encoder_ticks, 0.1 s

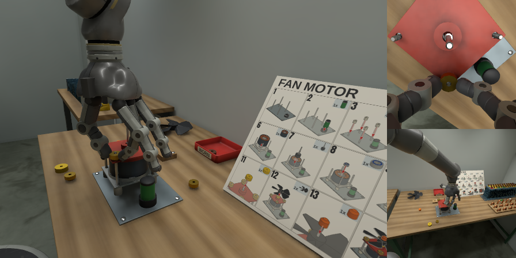R joints 33 28 -25 98 -3 64 -25, 399 -449 910, 2 -3 -100, 56 -83 4, 17, tips 0 -24 175, 30 98 175, 0 15 176, -30 97 175. Torso joints 658. Camera 223 -852 1111, 66 67 -33, 73 -69 5
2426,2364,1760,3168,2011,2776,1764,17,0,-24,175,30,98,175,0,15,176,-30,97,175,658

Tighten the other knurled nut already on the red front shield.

2409,2369,1741,3164,2018,2781,1839,2,0,1,163,30,98,176,0,-20,156,-30,94,176,658
